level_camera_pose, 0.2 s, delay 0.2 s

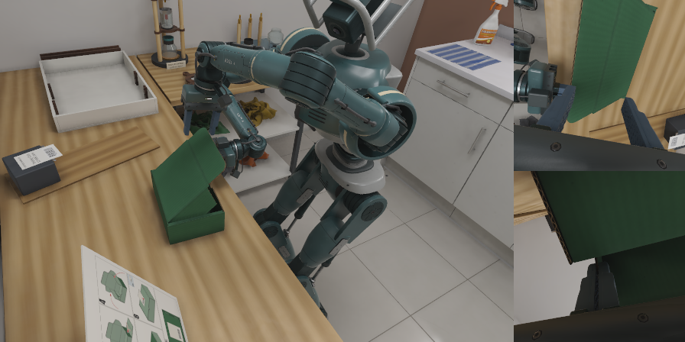R -148 684 879, -94 1 -35, 35 -5 -93, 2. L -116 539 814, -17 98 -6, -91 -18 -37, 60. Base. Camera 1614, 5 64 77, 100 -7 0
R463671470406501465535495407002 L471635453483598494409482463060 B500500500

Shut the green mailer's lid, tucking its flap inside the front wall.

R463671470406501465535494407000 L471641453483598495409482463060
